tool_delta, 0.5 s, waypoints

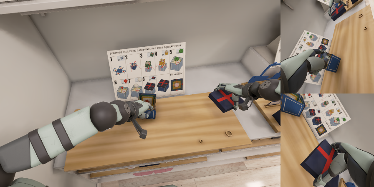R 362 554 375, 1 100 0, -37 0 93, 81, tips 6 -13 101, 19 102 97, 3 101 97, -11 101 96. L -16 523 276, 0 100 0, -55 0 -83, 0, tips 28 -66 79, 24 -92 102, 4 -33 53, -8 -32 49. Base. Camera 715, -4 79 61, 100 5 0

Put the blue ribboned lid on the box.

R500500500500500500500t500506502i500498501m500499500r500497501 L501500500t501499500m500500500r500500501 B500500550
